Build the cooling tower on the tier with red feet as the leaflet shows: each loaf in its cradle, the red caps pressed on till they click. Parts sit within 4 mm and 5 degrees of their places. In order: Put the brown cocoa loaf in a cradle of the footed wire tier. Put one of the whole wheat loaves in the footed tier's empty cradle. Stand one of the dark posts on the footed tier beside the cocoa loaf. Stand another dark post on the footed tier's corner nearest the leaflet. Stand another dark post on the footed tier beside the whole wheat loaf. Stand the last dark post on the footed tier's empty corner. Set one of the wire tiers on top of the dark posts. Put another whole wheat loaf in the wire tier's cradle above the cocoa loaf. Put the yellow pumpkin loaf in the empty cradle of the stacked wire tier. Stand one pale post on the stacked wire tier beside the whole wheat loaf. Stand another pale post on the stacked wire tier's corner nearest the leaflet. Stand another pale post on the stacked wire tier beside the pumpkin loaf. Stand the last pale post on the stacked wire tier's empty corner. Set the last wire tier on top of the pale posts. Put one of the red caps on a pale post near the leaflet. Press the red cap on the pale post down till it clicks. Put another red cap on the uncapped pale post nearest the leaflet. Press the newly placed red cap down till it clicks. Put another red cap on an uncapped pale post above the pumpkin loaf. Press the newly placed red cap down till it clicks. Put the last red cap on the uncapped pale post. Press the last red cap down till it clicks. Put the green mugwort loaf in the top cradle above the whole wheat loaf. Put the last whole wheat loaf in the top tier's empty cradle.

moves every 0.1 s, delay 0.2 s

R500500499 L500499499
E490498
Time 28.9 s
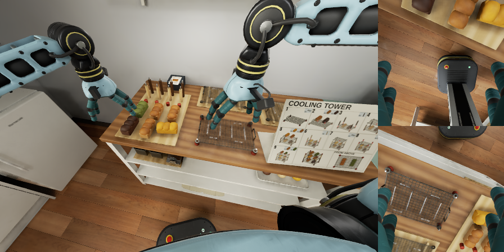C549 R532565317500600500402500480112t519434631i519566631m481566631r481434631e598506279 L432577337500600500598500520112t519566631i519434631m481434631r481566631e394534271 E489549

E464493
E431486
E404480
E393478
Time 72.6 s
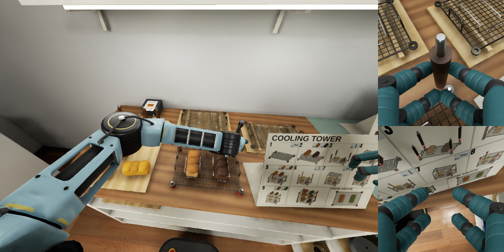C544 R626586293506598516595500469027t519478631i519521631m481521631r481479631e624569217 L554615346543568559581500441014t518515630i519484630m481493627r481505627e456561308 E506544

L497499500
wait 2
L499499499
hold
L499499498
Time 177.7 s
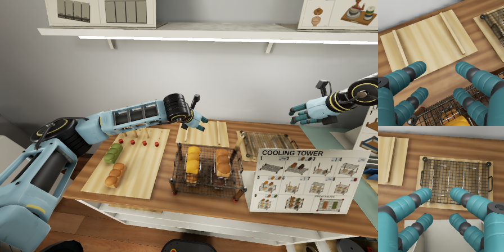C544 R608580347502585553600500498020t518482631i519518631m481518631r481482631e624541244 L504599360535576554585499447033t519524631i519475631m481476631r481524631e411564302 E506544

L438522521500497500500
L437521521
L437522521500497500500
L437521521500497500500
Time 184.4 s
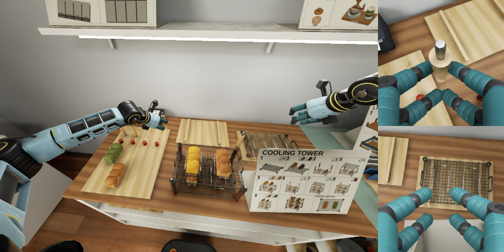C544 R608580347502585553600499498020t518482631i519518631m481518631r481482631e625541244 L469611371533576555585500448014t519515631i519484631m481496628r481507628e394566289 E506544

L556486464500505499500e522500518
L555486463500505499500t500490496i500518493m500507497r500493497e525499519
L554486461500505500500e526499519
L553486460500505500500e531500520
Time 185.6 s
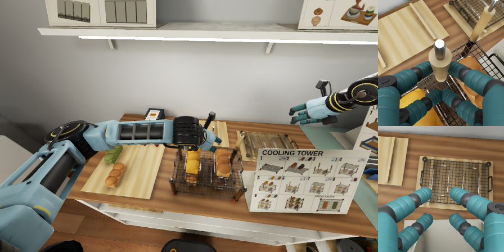C544 R608580347502585553600500498020t518482631i519518631m481518631r481482631e624541244 L524597329542577549576500435014t519515631i519484631m481495628r481507628e426566307 E506544

L541487448500505499500
L540494447500506499500
L537503449500506499500
L530519459
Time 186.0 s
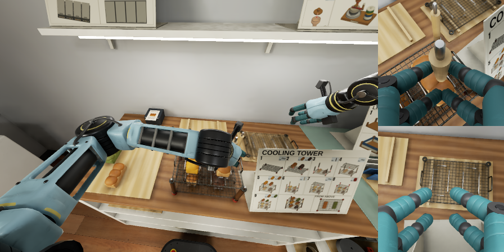C544 R608580347502585553600500498020t518482631i519518631m481518631r481482631e624541244 L539593311544576547572500431014t519515631i519484631m481495628r481507628e443565309 E506544

L521532470
L511536483500501500500
L504532491
L500523497
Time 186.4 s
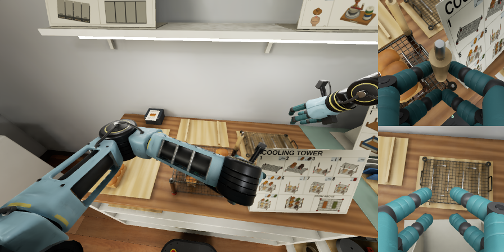C544 R607580347502585553600500498020t518482631i519518631m481518631r481482631e624541244 L548602300546576545570500428014t519515631i519484631m481495628r481507628e454568307 E506544

L499514498
L499507499
hold
hold
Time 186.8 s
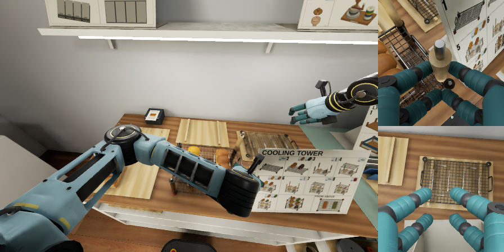C544 R608580347502585553600500498020t518482631i519518631m481518631r481482631e624541244 L549609299546577545570500428014t519515631i519484631m481495628r481507628e454571306 E506544

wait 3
L498499499
L497499499
hold
hold
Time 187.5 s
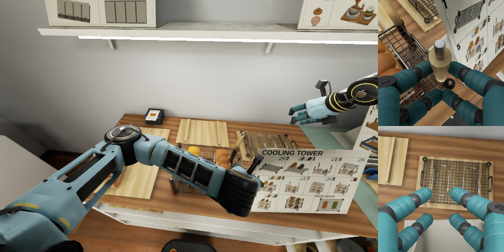C544 R608580347502585553600500498020t518482631i519518631m481518631r481482631e624541244 L549609299546577545570500428014t519515631i519484631m481495628r481507628e454571306 E506544

hold
L499500498
L500500496
L500500494
L501500493
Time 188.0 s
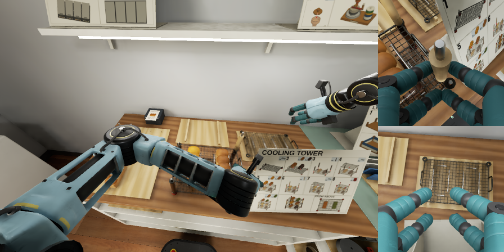C544 R608580347502585553600500498020t518482631i519518631m481518631r481482631e624541244 L549609299546577545570500428014t519515631i519484631m481495628r481507628e454571306 E506544

L501500492501500500500
L501501492
L501501492
L501500493
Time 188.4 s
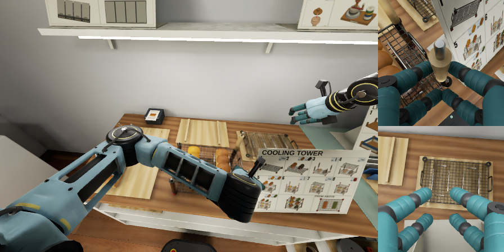C544 R608580347502585553600500498020t518482631i519518631m481518631r481482631e624541244 L549609297546576545570501428014t519515631i519484631m481495628r481507628e456571306 E506544

L501500493
L500501494501500500500
L500502496
L499503497
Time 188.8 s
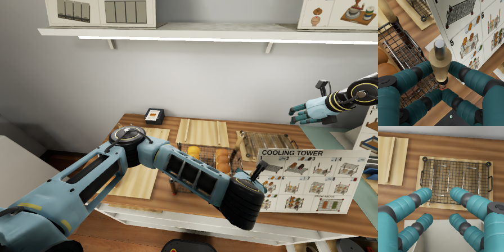C544 R608580347502585553600500498020t518482631i519518631m481518631r481482631e624541244 L550610295546576546570501428014t519515631i519484631m481495628r481507628e457571305 E506544

L499504498
L498505499
L499505499
L499505499t500491497m500506497r500494497
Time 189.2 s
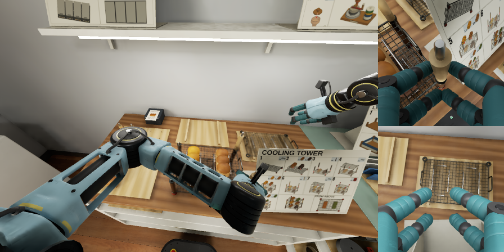C544 R608580347502585553600500498020t518482631i519518631m481518631r481482631e624541244 L550611294546576546570502428014t519515631i519484631m481495628r481507628e458572305 E506544

L499505499
L499505499
L499505499
L499504499
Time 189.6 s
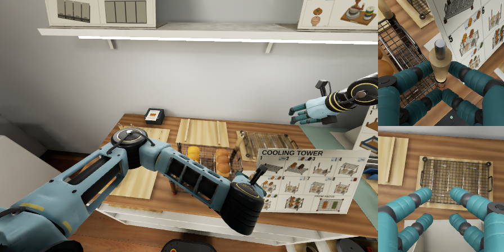C544 R608580347502585553600500498020t518482631i519518631m481518631r481482631e624541244 L550613294546576546570502428014t519515631i519484631m481495628r481508628e458572305 E506544

L498504499
L498503499
hold
hold
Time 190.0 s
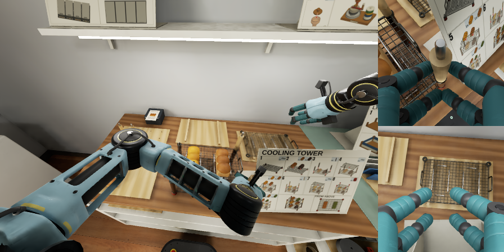C544 R608580347502585553600500498020t518482631i519518631m481518631r481482631e624541244 L550615294546576546570502428014t519515631i519484631m481495628r481508628e457573305 E506544

L499500499t500492497i500516493m500505497r500495497
Lt500496499i500508498m500503499r500497499
L499501499t500501500i500499500m500499500r500501500
Lt500502500i500497500m500498500r500502500
Lt500504500i500496500m500496500r500504500
Lt500509500i500491500m500486502r500511502
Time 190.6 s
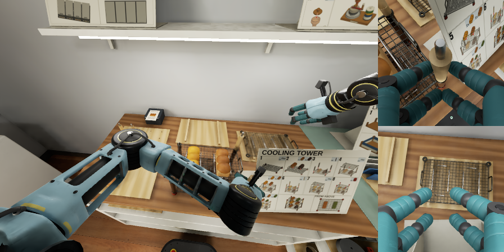C544 R608580347502585553600500498020t518482631i519518631m481518631r481482631e624541244 L550615294546576546570502428017t519516631i519483631m481494628r481509628e457573305 E506544

L499497500t500507500i500494500m500485502r500512502
L499485499m500487502r500510502
L499471499m500492501r500507501
L498454499
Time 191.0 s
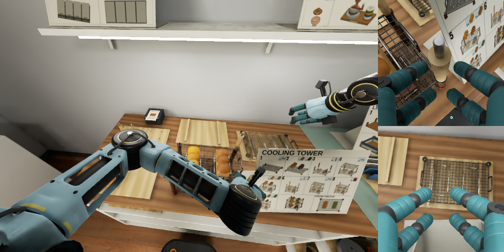C544 R608580347502585553600500498020t518482631i519518631m481518631r481482631e624541244 L550615294546576546570502428032t519524631i519476631m481482630r481519630e457573305 E506544

L497442500
L490437505e497477506
L480441512500499500500e487480507
L466458521500496500500
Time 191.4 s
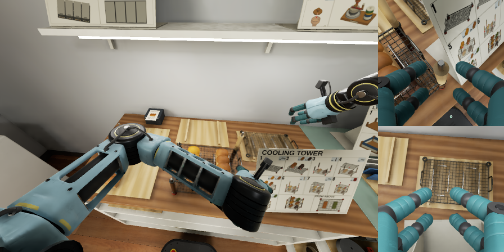C544 R608580347502585553600500498020t518482631i519518631m481518631r481482631e624541244 L550599295546576546570501428033t519524631i519476631m481477630r481524631e458565307 E506544

L455477529500493500500
L447496534500491500500
L444508536500491500500
L444515536500491501500
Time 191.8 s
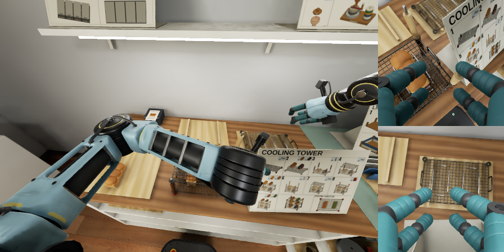C544 R607580347502585553600500498020t518482631i519518631m481518631r481482631e624541244 L538586302544576548573501432033t519524631i519475631m481476631r481524631e445563309 E506544

L444517536500491501500
L445518536500491501500
L444518536500492501500
L444518535500492500500
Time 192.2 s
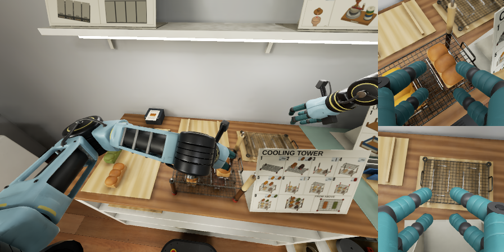C544 R608580347502585553600500498020t518482631i519518631m481518631r481482631e624541244 L520590315539576552580501439033t519524631i519476631m481476631r481524631e424565306 E506544

L444518535500492500500
L444518535500492500500
L445517536500492501500
L445517536500492501500
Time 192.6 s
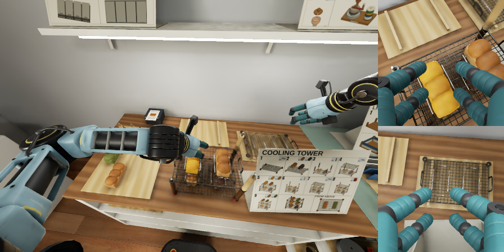C544 R608580347502585553600500498020t518482631i519518631m481518631r481482631e625541244 L501597328534576555585500447033t519524631i519475631m481476631r481524631e404567297 E506544

L445517536500492500500
L445517535500492500500
L444517535500492500500
L444517535500492500500
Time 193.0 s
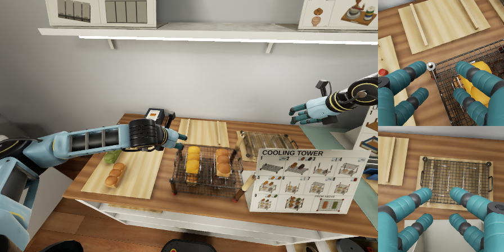C544 R608580347502585553600500498020t518482631i519518631m481518631r481482631e625541244 L482603341529576558589500455033t519524631i519475631m481476631r481524631e391566287 E506544

L445517535501492500500
L445517535501492500500
L445517535500492500500
L445517535500492500500
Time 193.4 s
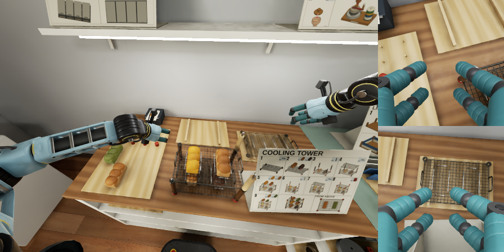C544 R608580347502585553600500498020t518482631i519518631m481518631r481482631e625541244 L463609354523576560593500464033t519524631i519475631m481476631r481524631e385565279 E506544

L445517535500491500500
L446517535501491500500
L446517535501492500500
L446517535500492501500
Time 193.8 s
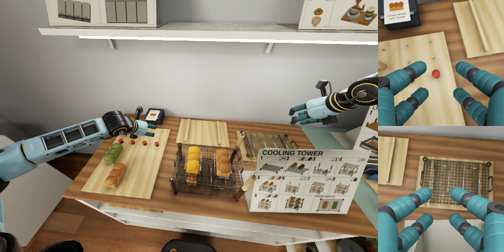C544 R608580347502585553600500498020t518482631i519518631m481518631r481482631e625541244 L444615367518577562596500473033t519524631i519475631m481476631r481524631e383565276 E506544

L446517535500492501500
L450516533500492500500
L455514530501493500500
L463511524501494500500
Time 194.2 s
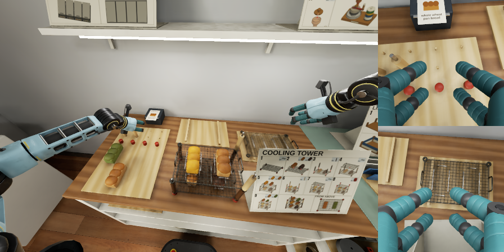C544 R608580347502585553600499498020t518482631i519518631m481518631r481482631e625541244 L425622380512577563598500482033t519524631i519475631m481476631r481524631e385566278 E506544

L472508518
L482505512500497501500
L490503507
L496501503
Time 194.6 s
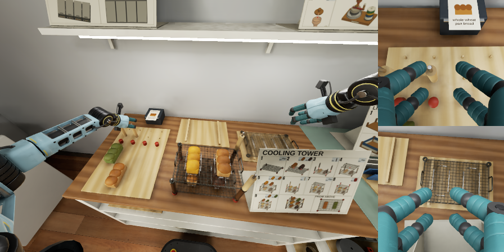C544 R608580347502585553600499498020t518482631i519518631m481518631r481482631e625541244 L412626388508577564599499488033t519524631i519475631m481476631r481524631e387568280 E506544

hold
hold
hold
hold
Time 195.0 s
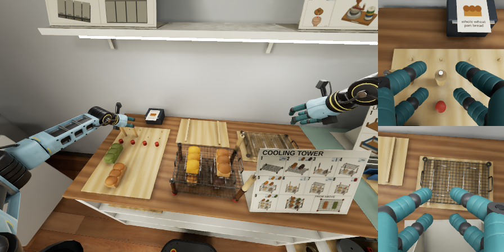C544 R608580347502585553600499498020t518482631i519518631m481518631r481482631e625541244 L410626390507577564599500489033t519524631i519475631m481476631r481524631e388569281 E506544

hold
L501499499
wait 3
L500517498e504503504
L500535498
L500548499
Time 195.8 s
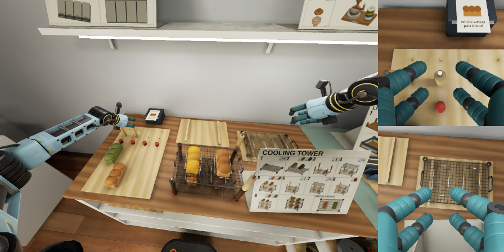C544 R608580347502585553600499498020t518482631i519518631m481518631r481482631e625541244 L410627390507577564599500489033t519524631i519475631m481476631r481524631e388569282 E506544

L500548499
L500539499501500500500
L500528498
L499515498
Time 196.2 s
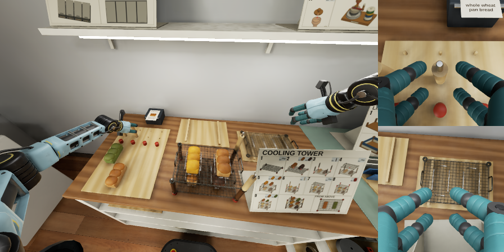C544 R608580347502585553600499498020t518482631i519518631m481518631r481482631e625541244 L410642390507577563599500489033t519524631i519475631m481476631r481524631e392574284 E506544

L500506498
hold
hold
Lt500494500i500507499m500505500r500495500
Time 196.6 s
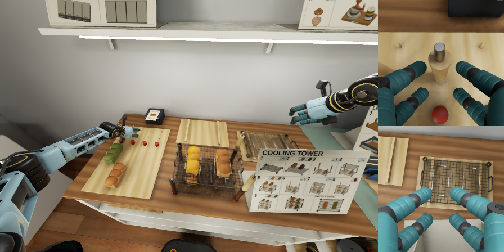C544 R608580347502585553600499498020t518482631i519518631m481518631r481482631e625541244 L410648390507577564599500489033t519524631i519475631m481476631r481524631e393576284 E506544

L499500498t500497500i500503499m500501500r500499500
Lt500494498i500510497m500509498r500491498
Lt500495500i500504500m500504500r500496500
Li500503501m500503501
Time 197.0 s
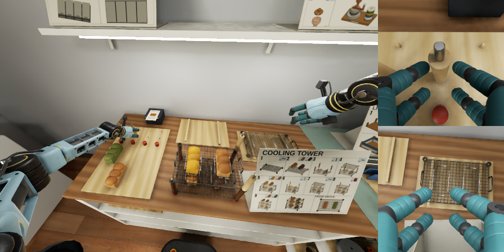C544 R608580347502585553600499498020t518482631i519518631m481518631r481482631e625541244 L410648390507577564599500489023t519520631i519480630m481480630r481520630e393576284 E506544

Lt500497501i500502501m500502501r500498501
L500499499t500501501i500498501m500503501r500497501
Lt500502500i500498500m500504500r500496500
Lt500496499i500506499m500504499r500496499
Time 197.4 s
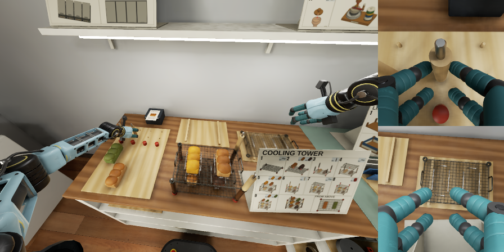C544 R608580347502585553600500498020t518482631i519518631m481518631r481482631e625541244 L410648390507577564599500489018t519517631i519482631m481484631r481516631e393576284 E506544

L500497499t500489496i500516495m500512495r500488495
L500486499t500484494i500523490m500519491r500482491
L501473498t500484493i500523489m500517491r500483491
L508459494t500485494m500512494r500488494
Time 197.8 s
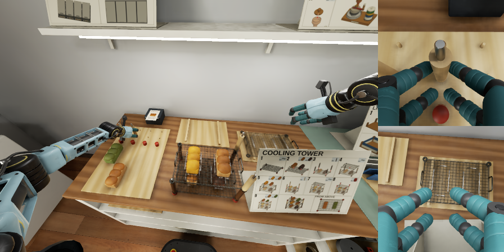C544 R608580347502585553600499498020t518482631i519518631m481518631r481482631e625541244 L410647389507577564599500489014t519515631i519484631m481494628r481506627e393576284 E506544

L517453489i500522490m500510495r500490495
L531458482
L543468477
L551477473t500487495i500521491
